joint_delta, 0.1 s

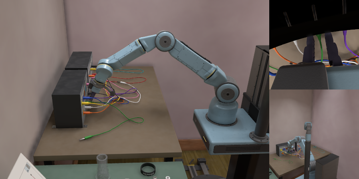R joints 14 49 14 74 -33 39 0, 759 -77 83, 41 -8 -91, -1 -100 8, 20. Torso joints 510. Base. Camera 612 1227 748, -6 -90 -43, -100 6 1

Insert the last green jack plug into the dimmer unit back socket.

R506442507535506528487500 B500500500
